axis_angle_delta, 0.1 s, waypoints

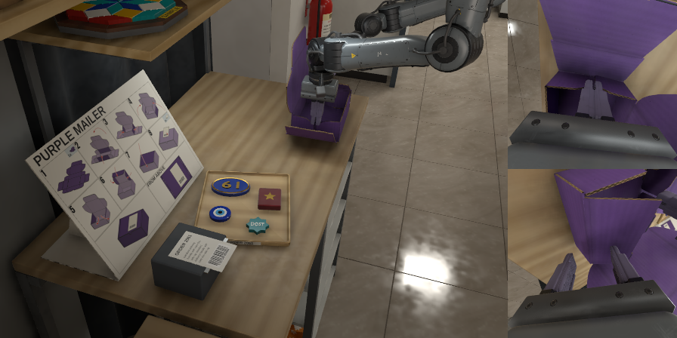R 396 -40 98, 42 53 -74, -23 85 47, 60. L 356 170 67, 1 0 -100, 99 13 1, 3. Base. Camera 16 1374 771, 33 -74 -58, -91 -41 1

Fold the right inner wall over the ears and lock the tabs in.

right position: -0.2 1.1 -0.5; rotation: -0.90 0.21 -0.39 0.7; gripper: 6.0
left position: -0.4 -0.2 -0.8; rotation: -0.38 0.87 -0.33 0.6; gripper: 0.8
base: 0.0 0.0 0.0
